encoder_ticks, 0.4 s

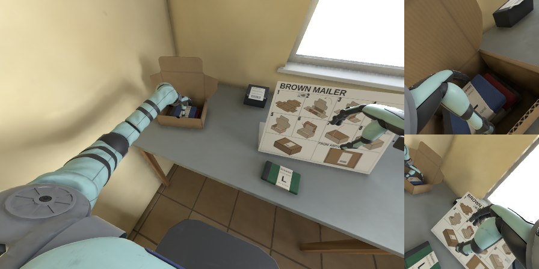R joints 80 91 -57 136 86 -65 85, 445 -186 295, 14 21 -97, 96 22 18, 53, tips 13 7 105, 17 72 105, 3 72 105. L joints 44 41 -18 68 63 -70 39, 643 338 50, 1 -14 -99, -100 -8 0, 81, tips 13 16 100, 18 -94 101, 3 -95 102. Torso joints 249. Base. Head 21 44. Camera 130 30 570, 58 26 -78, 36 -93 -4
2955,3080,1394,3601,3027,1313,3014,53,13,7,105,17,72,105,3,72,105,2552,2519,1842,2826,2767,1247,2487,81,13,16,100,18,-94,101,3,-95,102,249,0,0,2048,2291,2554

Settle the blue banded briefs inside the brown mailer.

2955,3081,1394,3601,3027,1313,3014,53,13,6,104,17,72,105,3,72,105,2523,2559,1871,2997,2797,1139,2647,81,13,16,100,18,-95,101,3,-95,102,249,0,0,2048,2293,2554
